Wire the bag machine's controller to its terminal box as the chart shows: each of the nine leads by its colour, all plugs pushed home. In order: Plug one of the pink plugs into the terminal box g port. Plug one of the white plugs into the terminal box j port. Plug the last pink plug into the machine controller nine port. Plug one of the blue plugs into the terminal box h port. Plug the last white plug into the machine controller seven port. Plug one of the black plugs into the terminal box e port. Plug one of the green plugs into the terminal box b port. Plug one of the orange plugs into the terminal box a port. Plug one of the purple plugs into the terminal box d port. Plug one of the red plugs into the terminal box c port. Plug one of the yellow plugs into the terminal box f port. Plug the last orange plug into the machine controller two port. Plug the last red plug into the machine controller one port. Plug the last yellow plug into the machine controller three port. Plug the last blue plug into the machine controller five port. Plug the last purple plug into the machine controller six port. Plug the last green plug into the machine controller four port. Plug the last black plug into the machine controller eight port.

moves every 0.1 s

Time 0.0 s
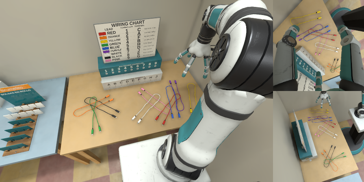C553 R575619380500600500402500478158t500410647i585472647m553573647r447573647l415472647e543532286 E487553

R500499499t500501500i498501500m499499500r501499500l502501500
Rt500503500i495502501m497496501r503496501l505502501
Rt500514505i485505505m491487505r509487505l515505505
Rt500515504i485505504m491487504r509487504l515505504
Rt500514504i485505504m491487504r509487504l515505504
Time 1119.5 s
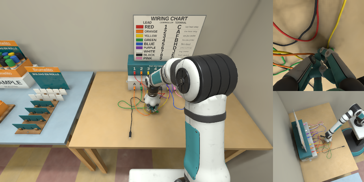C545 R526676379505600499500499400015t500525605i510495648m504509648r504490625l523510579e537547304 E500545

R500490499t500503494i503503499m506501500
R499488500500500498500t500503495i505505499m509502501
R499487499500500498500i502507498m509500500
R499487499499500498500i497508496m505496498
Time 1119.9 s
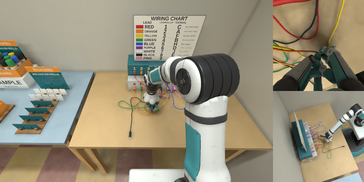C545 R525671379508600498500498400019t500525605i516496648m511513649r504490625l523510579e537545302 E500545

R499489499499500498500t500503494i490508494m500491496
R499493500
hold
Ri495499499
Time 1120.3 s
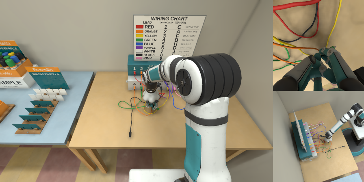C545 R525668379510599497500497400018t500525605i513497647m509512647r504490625l523510579e536545301 E500545

Ri493499499
Rt500503494i493499499
Rt500503494i494502499
Ri494507497
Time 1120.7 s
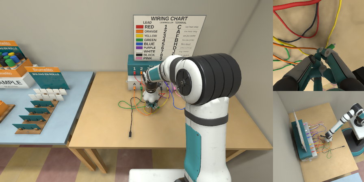C545 R525668379510599497500497400017t500525605i508493648m510508647r504490625l523510579e536545301 E500545

Rt500503494i496510496
hold
hold
Ri503502500
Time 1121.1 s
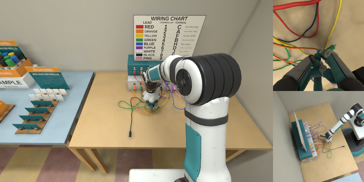C545 R525668379510599497500497400017t500525605i507496646m510509647r504490625l524510579e536545301 E500545

R501497498500501500500t500503495i506503500
R498491496500502499500i507504500
R494483494500503498500i507506500
R492478492499505498500t500503494i505507501
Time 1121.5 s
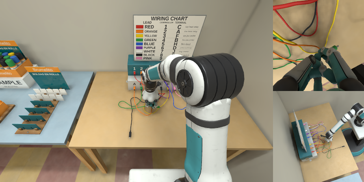C545 R524666378511599497498497400017t500525604i512496646m511508647r504490625l523510579e536544299 E500545

R491478491499506498500i501507501
R491479491499509499500i497502500
R490481492499511499500i495500499
R490483492500513500500t500503495i494500498
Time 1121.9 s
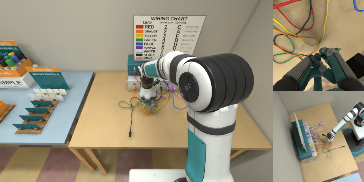C545 R519656375513599494485496401017t500525605i514496648m510508647r505489624l524509579e535542294 E500545

R490485491500514500500
R490486491500515500500
R489486492500516501500t500503494i497502499
R490487492500516501500t500503494
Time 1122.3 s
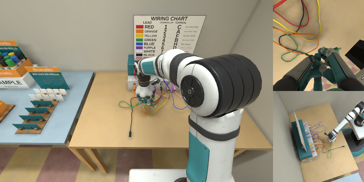C545 R514650371511599492462496407016t500525605i512495648m510507646r504490625l523510579e535540291 E500545

R491488492500516501500
R491488492500517501500t500503494
R490488493500517501500t500503495
R491489494500518501500
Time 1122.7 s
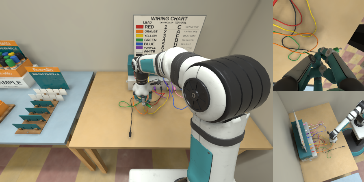C545 R509645368507599490440496420016t500525606i511494648m510507646r505489624l524509579e535539288 E500545

R491490494500519500500
R492490495500519500500t500503494
R493491497501519501500t500503494
R493492497500520501500
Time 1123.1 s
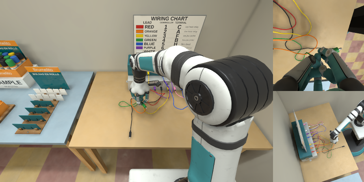C545 R505641367504599489420496441016t500525605i511494648m510507646r504490625l523510579e536538286 E500545

R493492497500520500500t500503494
R494493498500520500500t500503495
R494493498500521500500
R495494499500521500500
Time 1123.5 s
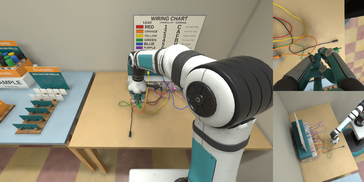C545 R502638366500599488405496469016t500525605i511494648m510507646r504490625l523510579e536538285 E500545

R495494500500521501500t500503494
R495494500500521501500t500503494
R495494500500521500500
R495495499500521500500t500503494
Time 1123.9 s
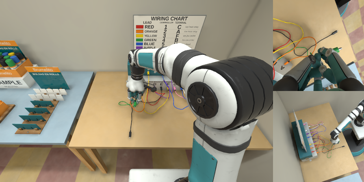C545 R499636366496599488400496501016t500525605i511494648m510507646r504490625l524510579e536538285 E500545

R495495499500521500500t500503495
R496495500500521500500
R497495501500522501500
R498495502500522501500t500503494
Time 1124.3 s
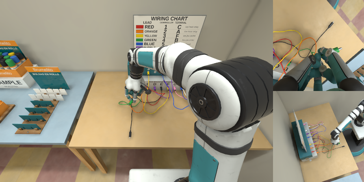C545 R496634367492599490406496533016t500525604i511494648m510507646r504490625l523510579e536537283 E500545

R498495502500522500500t500503494
R498496502500522500500
R499496502500521501500t500503494
R500496503500521501500t500503495
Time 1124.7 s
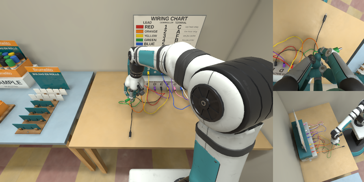C545 R495633368489599493422496562016t500525605i511494648m510507646r505489624l524509579e537537283 E500545

R501496504500522501500
R502497505500522501500
R502497505500521501500t500503494
R502497505500521501500t500503494
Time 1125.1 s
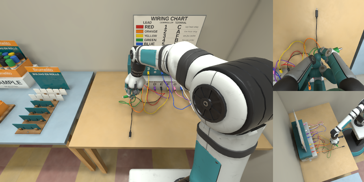C545 R495632371487599497447495585016t500525605i511494648m510507646r504490625l523510579e537537282 E500545

R503497505500521500500
R503497506500521500500t500503494
R503497506500521501500t500503495
R504498506500521501500
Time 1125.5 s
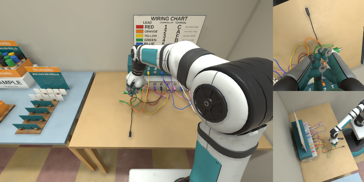C545 R496631374486599501477496597016t500525606i511494648m510507646r505489624l524509579e537537282 E500545

R504498506500521501500
R505498506501521501500t500503494
R506499506501521501500t500503494
R507499505501520502500
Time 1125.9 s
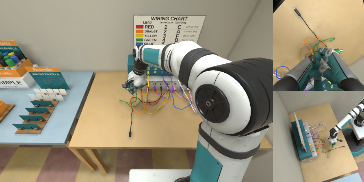C545 R498631377486599506509495599016t500525605i511494648m510507646r504490625l523510579e538537282 E500545

R507499505501518502500t500503494
R505498502500511501500t500503495
R502499500
hold
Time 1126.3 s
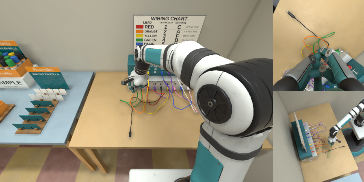C545 R499631379485598509527495596016t500525605i511494648m510507646r504490625l523510579e538536281 E500545

Rt500503494
Rt500503494
R504499501501506500500
R508499504501514501500t500503494
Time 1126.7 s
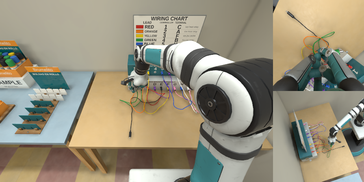C545 R500631379486598510530495595016t500525605i511494648m510507646r504490625l524510579e539536281 E500545

R511499505501518501500t500503495
R512500505501519501500
R513500505502519502500
R515500505502518502500t500503494
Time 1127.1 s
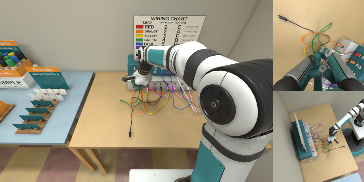C545 R504631382487598515555494583016t500525605i511494648m510507646r504490625l523510579e540536280 E500545

R515500505502517501500t500503494
R515501504502517501500
R515500505502517501500t500503494
R515500505502517501500t500503495
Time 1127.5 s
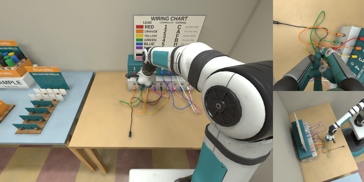C545 R511632385490597521575493566016t500525606i511494648m510507646r505489624l524509579e541536279 E500545

R514501505502516501500
R512500504502514500500
R508499502502510500500t500503494
R504499500t500503494
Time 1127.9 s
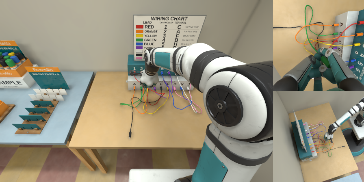C545 R516632387494597525587492548016t500525605i511494648m510507646r504490625l523510579e541536279 E500545

R502499499
Rt500503494
Rt500503495
hold
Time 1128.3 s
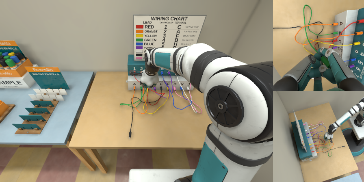C545 R516632387495596526587492548016t500525606i511494648m510507646r504489624l524509579e541536278 E500545

hold
Rt500503494
Rt500503494
R498499497499495500500
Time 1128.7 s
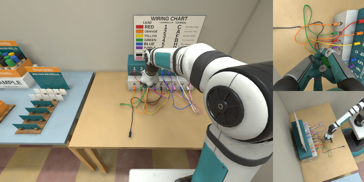C545 R516632387495596526587492548016t500525605i511494648m510507646r504490625l523510579e541536278 E500545

R494499495498488500500t500503494
R491500494498484499500t500503495
R490500493498482499500
R489500493498481499500
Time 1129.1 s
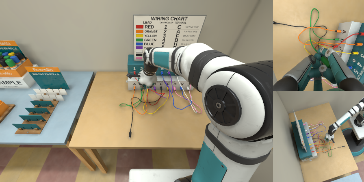C545 R512633385491597521575493566016t500525605i511494648m510506646r504490625l523510579e541536279 E500545

R489499493498481499500t500503494
R489499493498482499500t500503494
R489500493498482499500
R489500493498481498500t500503494
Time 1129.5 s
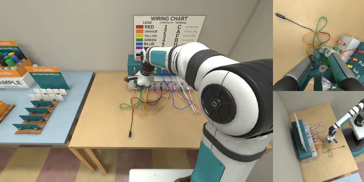C545 R506633382487598515553494585016t500525605i511494648m511506646r504490625l524510579e540536281 E500545

R490500493498480498500t500503495
R491500494498480499500
R493500494499480499500
R494500493499479499500t500503494
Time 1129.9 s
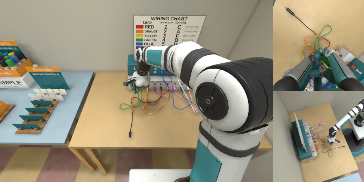C545 R502633380486599509524495597016t500525605i511494648m511507646r504490625l523510579e538537283 E500545

R494500492499479499500t500503494
R494501493500479499500
R495501493500479499500t500503494
R497501493500478499500t500503495
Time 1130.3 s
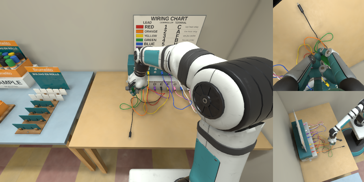C545 R499634377486599503492495600016t500525606i511494648m511507646r504489625l524509579e538537284 E500545

R498501493500478499500
R499501493500478499500
R499501493500478499500t500503494
R498501493500478499500t500503494
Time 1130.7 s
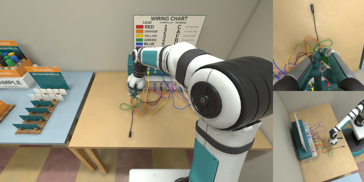C545 R498635374488599499459496591016t500525605i511494648m511507646r504490625l523510579e537537284 E500545

R498501493500478499500
R499502493500478500500t500503494
R500502494500478500500t500503495
R500502494500478500500
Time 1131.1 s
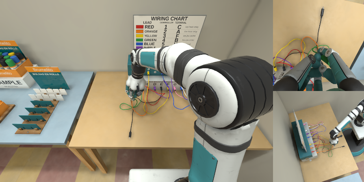C545 R497636371489599495431496572016t500525606i511494648m511507646r504489625l524509579e536538285 E500545

R500502495501478500500
R501502495501478499500t500503494
R502503495500478499500t500503494
R502503496500477500500
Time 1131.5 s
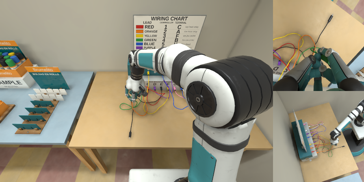C545 R497638369492599492411497544016t500525605i511494648m511507646r504490625l523510579e536538286 E500545

R503503496500477500500t500503494
R503504496500478500500t500503495
R503504497500478500500
R504504497500478500500
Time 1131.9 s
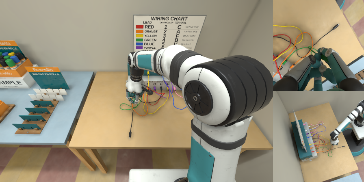C545 R498640368495599490401496511016t500525605i511494648m511507646r504490625l523510579e535539287 E500545

R505504497500478500500t500503494
R506504497500478500500t500503494
R505504497500478500500
R505505498500478500500t500503494
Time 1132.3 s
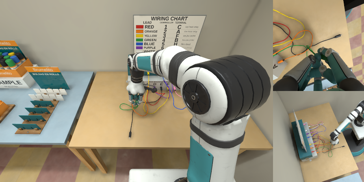C545 R500642367499599489403496477016t500525605i511494648m511507646r504490625l524510579e535539287 E500545

R505505498499478500500t500503495
R506505498499478500500
R506506499500478500500
R505507500500479500500t500503494
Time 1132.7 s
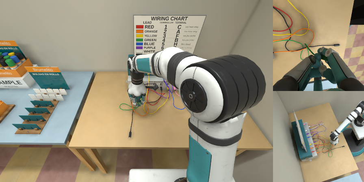C545 R502645367503599488416496446016t500525605i511494648m511507646r504490625l523510579e534539288 E500545

R505507501500479499500t500503494
R506507502500479499500
R506507503499479500500t500503494
R507508505499480500500t500503495
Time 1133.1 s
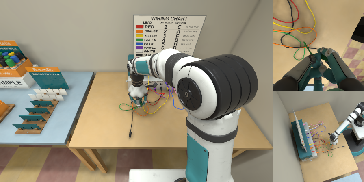C545 R504649368507599489438496422016t500525606i511494648m511507646r505489625l524509579e533540291 E500545

R507509505500481499500
R507509505500481499500
R507509506499481499500t500503494
R505506505500488499500t500503494
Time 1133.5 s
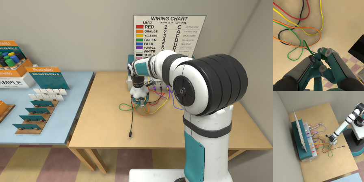C545 R507653371511599490463495407016t500525605i511494648m511507646r504490625l523510579e532542294 E500545

R502502501500495500500
Rt500503494
Rt500503495
hold
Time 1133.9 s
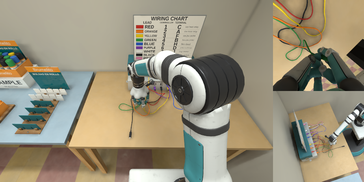C545 R507654372512599490467495406016t500525606i511494648m511507646r505489624l524509579e532542294 E500545

R502501501500497500500
R505505504500490499500t500503494
R507509506500484499500t500503494
R508511507500482499500
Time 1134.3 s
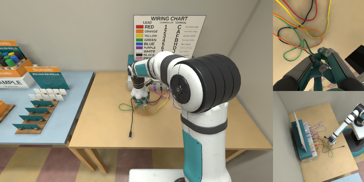C545 R509656374514599492480495402016t500525605i511494648m511507646r504490625l523510579e531543296 E500545

R508512508500482499500t500503494
R508513509500484499500t500503495
R508513509500486499500
R508511508500488499500
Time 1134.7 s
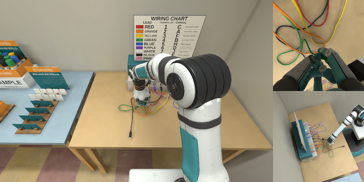C545 R512662378517598495505494400016t500525605i511494648m511507646r504490625l523510579e531545300 E500545

R506508506500492499500t500503494m500496498
R503504502m499494497
Rm498493496
hold
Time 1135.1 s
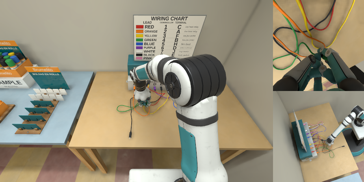C545 R513665380519598496512494401016t500525605i511493648m510506646r504490625l524510579e530546302 E500545

Rt500503494i498505498
Rt500503494i498509497
Ri499511496
Rt500503494i498511496
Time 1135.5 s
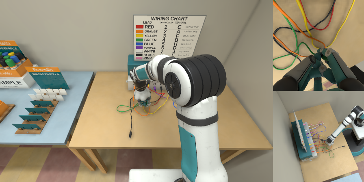C545 R513665380519598496512494401015t500525604i510494647m509506645r504490625l523510579e530546302 E500545

Rt500503494i497512496
Ri498507498
Rt500503494i499503499
R503499499t500503495i498505499
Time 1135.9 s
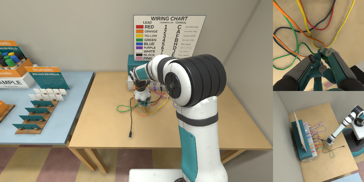C545 R513665380519598496512494401016t500525605i510495647m509506645r505489624l524509579e530546302 E500545

R509499499501501501500i498506499
R513499498501502502500i499504499
R514499498501502503500t500503494i499504499
R515499498500502503500t500503494i498506498
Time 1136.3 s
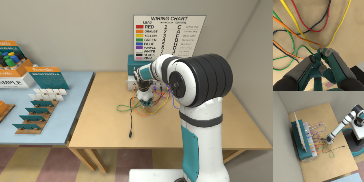C545 R518665379516599497510495401015t500525605i510494647m509506645r504490625l523510579e533545301 E500545

R515499498500502502500i499504499
R515500498501503502500t500503494
R514501498501503503500t500503495i499503499
R513503498501503503500
